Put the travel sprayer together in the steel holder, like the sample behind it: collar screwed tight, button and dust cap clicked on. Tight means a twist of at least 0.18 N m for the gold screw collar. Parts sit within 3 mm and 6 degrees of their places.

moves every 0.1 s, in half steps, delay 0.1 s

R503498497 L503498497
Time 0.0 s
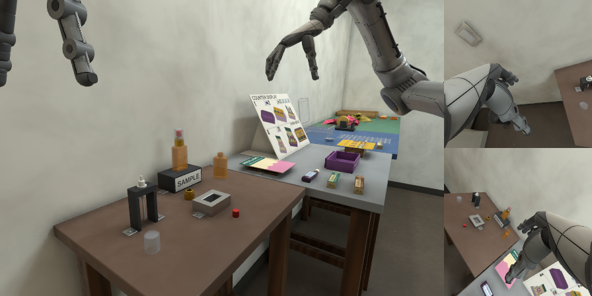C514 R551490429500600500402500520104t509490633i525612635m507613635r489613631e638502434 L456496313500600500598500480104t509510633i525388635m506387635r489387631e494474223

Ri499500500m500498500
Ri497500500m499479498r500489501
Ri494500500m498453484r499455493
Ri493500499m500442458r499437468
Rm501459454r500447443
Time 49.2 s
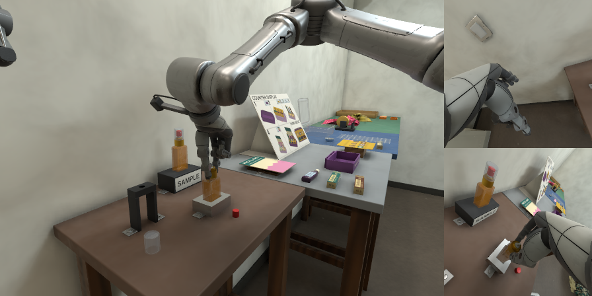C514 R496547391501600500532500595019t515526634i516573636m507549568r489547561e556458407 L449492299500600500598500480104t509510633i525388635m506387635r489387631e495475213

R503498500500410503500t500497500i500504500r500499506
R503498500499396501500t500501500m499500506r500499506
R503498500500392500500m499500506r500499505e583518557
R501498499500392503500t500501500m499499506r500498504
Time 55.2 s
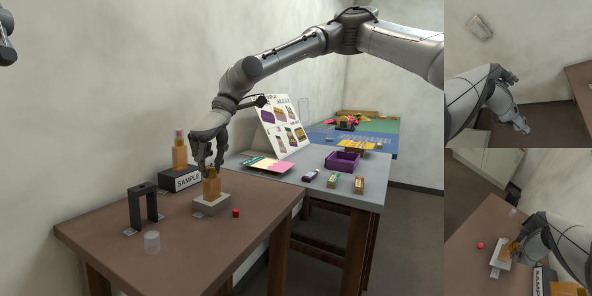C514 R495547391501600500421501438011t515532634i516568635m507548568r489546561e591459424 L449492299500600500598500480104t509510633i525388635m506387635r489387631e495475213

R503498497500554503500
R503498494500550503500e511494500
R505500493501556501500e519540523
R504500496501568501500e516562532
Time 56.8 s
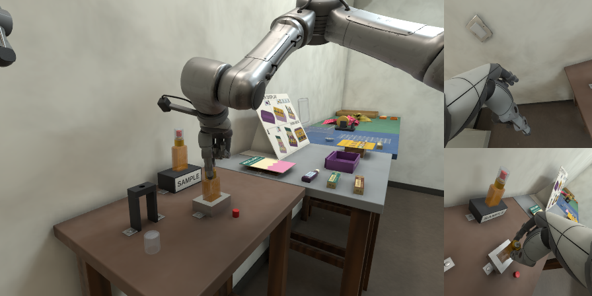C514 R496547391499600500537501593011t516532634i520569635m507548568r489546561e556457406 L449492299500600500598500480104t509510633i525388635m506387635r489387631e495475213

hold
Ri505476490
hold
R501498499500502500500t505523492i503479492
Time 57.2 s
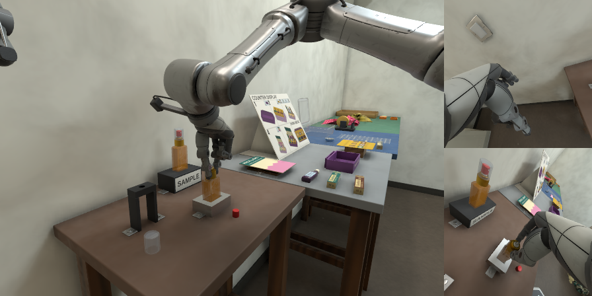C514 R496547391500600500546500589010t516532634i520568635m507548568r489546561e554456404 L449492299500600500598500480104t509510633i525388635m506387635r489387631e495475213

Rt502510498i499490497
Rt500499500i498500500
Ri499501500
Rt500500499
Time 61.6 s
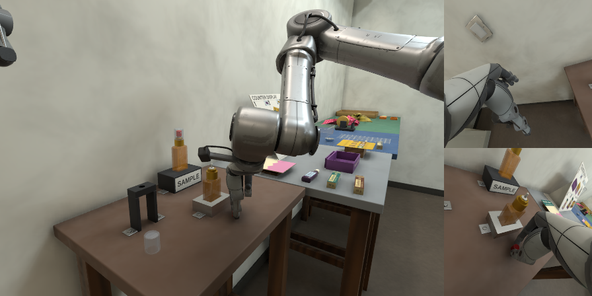C514 R510567381500600500495500600003t516536634i517563635m507547577r489544569e557467413 L449492299500600500598500480104t509510633i525388635m506387635r489387631e495475213

R501442499500488500500t501512497m500500497r500500497
R499424501500472500500t501512497m500500497r500500497
R491416505500456500500t501512496m500500497r500500497
R487418509500444500500t501512496m500500497r500501497e574472527
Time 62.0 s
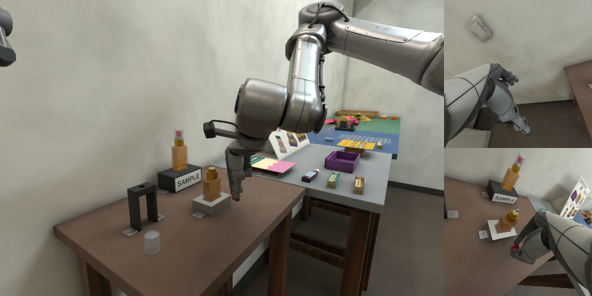C514 R509552381500600500477500597003t516536634i518562635m507548573r489544565e567461416 L449492299500600500598500480104t509510633i525388635m506387635r489387631e495475213

R478424515500438500500t501512496m500500497r500501497e579484530
R469432520501436501500t501512496m500500497r500501497e579494530
R461438528500436503500t501512497m500500497r500501498e574502527
R455442531499440501500t501512497m500501497r500501498
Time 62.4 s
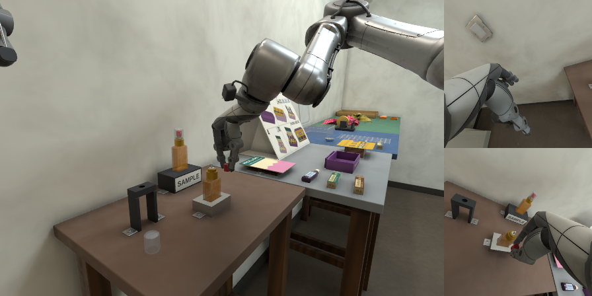C514 R502538386500600500436500576003t516536634i518563635m507548570r489545561e584458422 L449492299500600500598500480104t509510633i525388635m506387635r489387631e495475213

R458458528499454501500t501512497r500502499
R468482521500472503500t501512496
R483496511500486503500t501512496
R494498503t501512496
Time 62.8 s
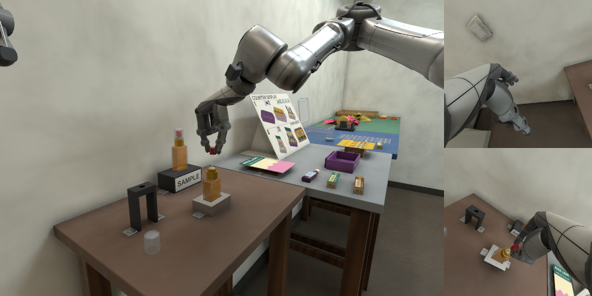C514 R495533391500600500419500559004t516536634i518563635m507549568r489547560e590460424 L449492299500600500598500480104t509510633i525388635m506387635r489387631e495475213

Rt501512496i501487495
Rt501512496
Rt501512497
Rt501512497i502488496
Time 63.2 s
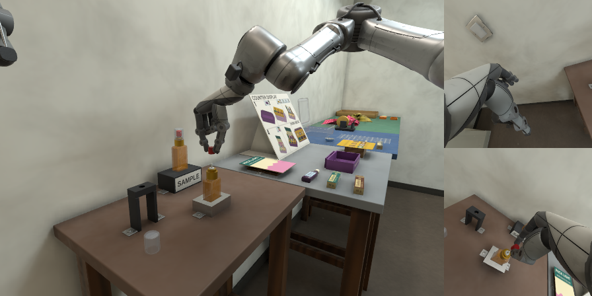C514 R495532391499600499419500558004t516536634i517562635m507549568r489547560e590460425 L449492299500600500598500480104t509510633i525388635m506387635r489387631e495475213

Rt501513496
R504504496507500502500t501513496
R505512493514500506500t501513496
R505518493514500506500t501512497
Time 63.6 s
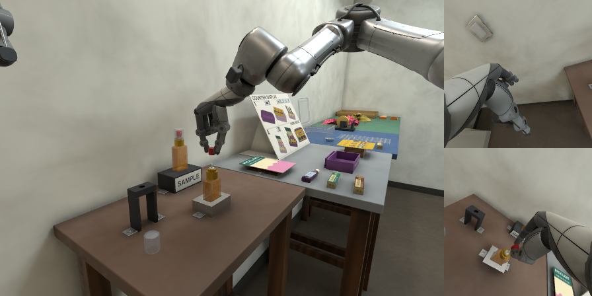C514 R495534391497600504419495558004t516536634i517562635m507549568r489547560e589460425 L449492299500600500598500480104t509510633i525388635m506387635r489387631e495475213

R503520494510500505500t501512497
R502516496t501512496
R501514499t501512496
R501510499t501512496
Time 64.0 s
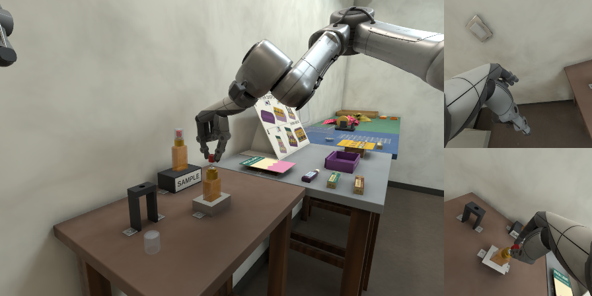C514 R495538390495600508419491558004t516536634i517562635m507549568r489547560e586462425 L449492299500600500598500480104t509510633i525388635m506387635r489387631e495475213

R501508499t501512497
R503506497t501512497
Rt501512497
Rt501512496
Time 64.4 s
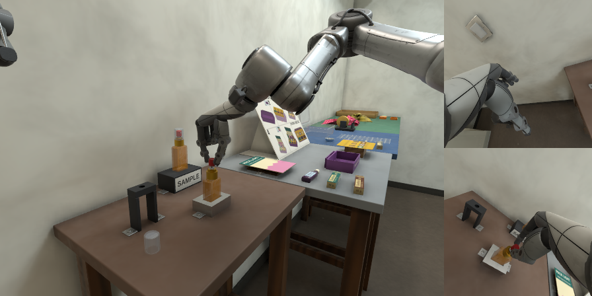C514 R496540390495600508419491558004t516536634i517562635m507549568r489547560e586463425 L449492299500600500598500480104t509510633i525388635m506387635r489387631e495475213

Rt501512496
Rt500512496
Rt500512496
Rt500512497
Rt500512497
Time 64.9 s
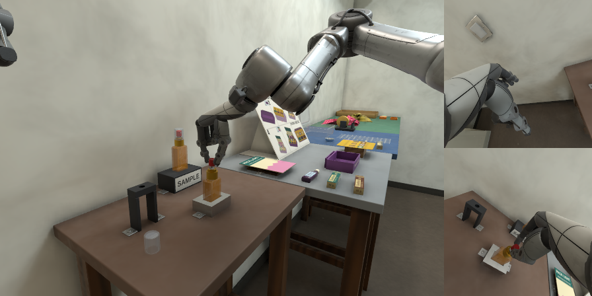C514 R496540390495600508419491558004t516536634i517562635m507549568r489547560e586463425 L449492299500600500598500480104t509510633i525388635m506387635r489387631e495475213

Rt500512497
Rt500513496
R501500499t500513496
R501502499t500512496
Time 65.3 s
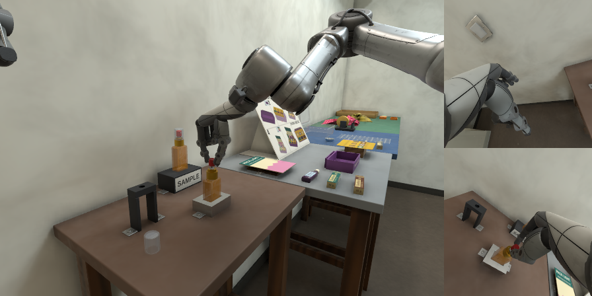C514 R496540391495600508419491558004t516536634i517562635m507549568r489547560e586463425 L449492299500600500598500480104t509510633i525388635m506387635r489387631e495475213

R500506497t500512496
R502506496t500512496
R503506497t500512496
R503508497t500512497
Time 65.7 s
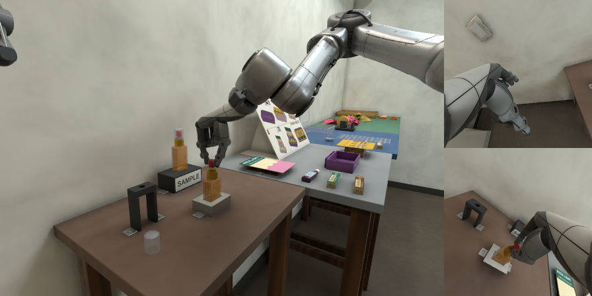C514 R496541390495600508419491558004t516536634i517562635m507549568r489547560e585463425 L449492299500600500598500480104t509510633i525388635m506387635r489387631e495475213

R501508499t500512497
Rt500512497
R501502499t500512497
R501498499t500512497
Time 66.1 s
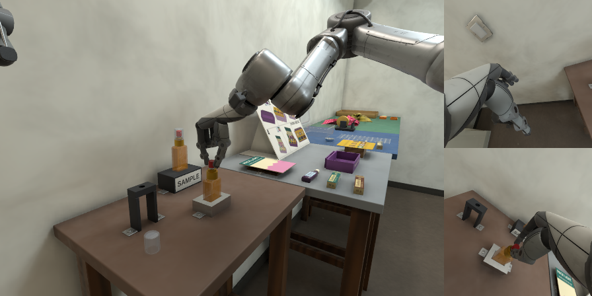C514 R495541390495600508419491558004t516536634i517562635m507549568r489547560e585464425 L449492299500600500598500480104t509510633i525388635m506387635r489387631e495475213

R503494497t500512496
R503490497t500512496e497490494
R501490499t500512496
R501490499t500512496
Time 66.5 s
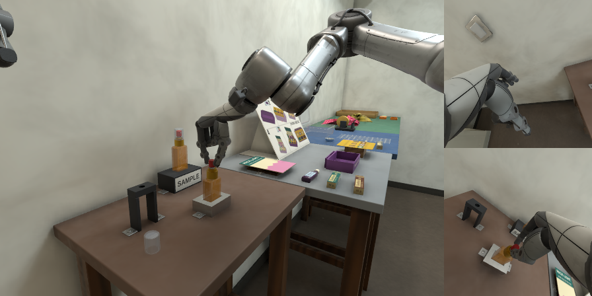C514 R495540390495600508419491558004t516536634i517562635m507549568r489547560e586462424 L449492299500600500598500480104t509510633i525388635m506387635r489387631e495475213

Rt500512496
Rt499512496
Rt499512497
R502498496t499512497
Rt499512497
R503500497t499512496
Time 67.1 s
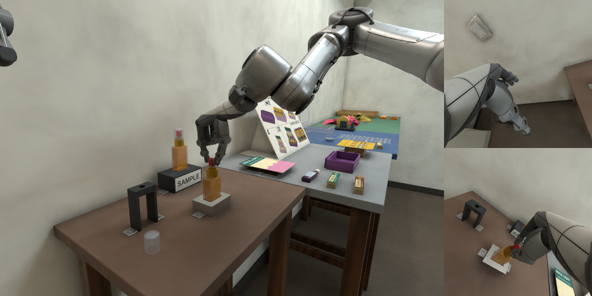C514 R496539390495600508419491558004t516536634i517562635m507549568r489547560e586462424 L449492299500600500598500480104t509510633i525388635m506387635r489387631e495475213

R501502499t499512496
R501504499t499512496
Rt499512496
Rt499512496
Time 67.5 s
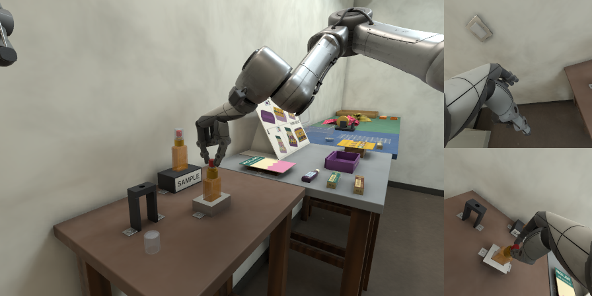C514 R496540391495600508419491558004t516536634i517562635m507549568r489547560e586463425 L449492299500600500598500480104t509510633i525388635m506387635r489387631e495475213

Rt499512496
Rt499512497
Rt499512497
Rt499511497i502488496
Rt500505498i501495498
Rt500500499i500501500
hold
Rt500499500i500501500
hold
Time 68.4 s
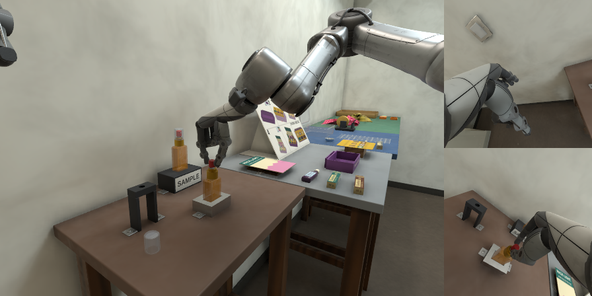C514 R496540391495600508419491558006t516534634i517564636m507549568r489547560e586463425 L449492299500600500598500480104t509510633i525388635m506387635r489387631e495475213

Rt500498500i500502500
Rt499495500i499506500m500500502r500499502
Rt499491500i499510500r500498505
Rt498489500i499512500m500499507r500499506
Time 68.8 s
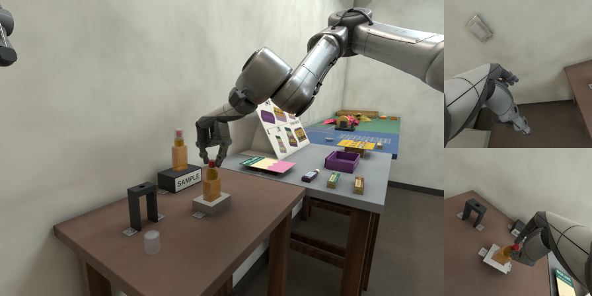C514 R496540390495600508419491558012t515531634i517568636m507549569r489546562e586463425 L449492299500600500598500480104t509510633i525388635m506387635r489387631e495475213

Rt498489500i499512500m500499504r500499506
Rt498490500i500511500m500499507r500499505
Rm500500506r500498504
Rt499498500m500500506r500499503
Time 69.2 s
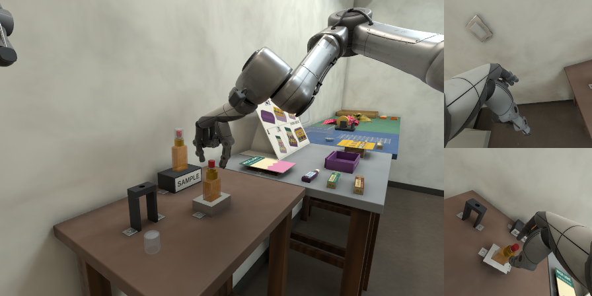C514 R496540391495600508419491558032t513518634i516583636m507547576r489544569e586463425 L449492299500600500598500480104t509510633i525388635m506387635r489387631e495475213

hold
hold
hold
R495490488
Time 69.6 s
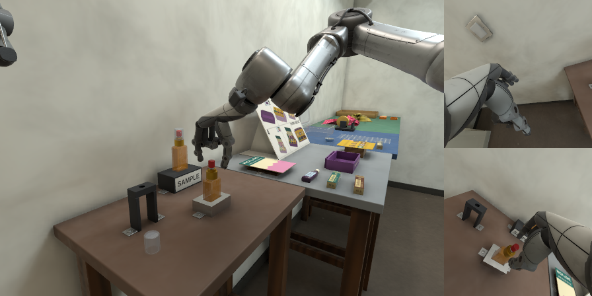C514 R496540391495600508419491558034t513517634i516585636m507547580r489544571e586463425 L449492299500600500598500480104t509510633i525388635m506387635r489387631e495475213

R488478475
R474488454499500499500
R460512433496500498500
R449530421494500497500e401496455
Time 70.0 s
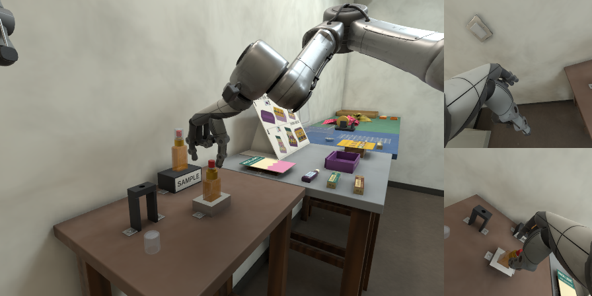C514 R489541380496600506419494558034t513517634i516585636m507547580r489544571e576461420 L449492299500600500598500480104t509510633i525388635m506387635r489387631e495475213

R448534417494500497500e400500448
R451532417496500498500e405506444
R452532419496500498500
R451530420496500498500
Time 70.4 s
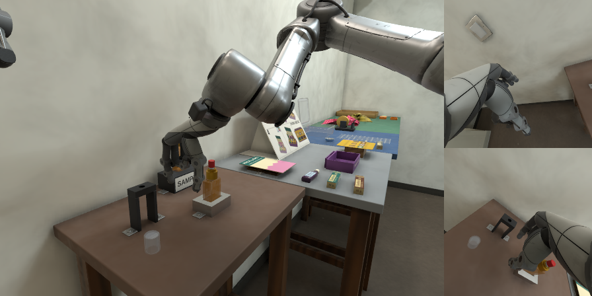C514 R479547364499600503419497559034t513517634i516585636m507547580r489544571e556461409 L449492299500600500598500480104t509510633i525388635m506387635r489387631e495475213

R451532420494500500500
R462532435494500500500e437522449
R474530454497500500500
R487520474
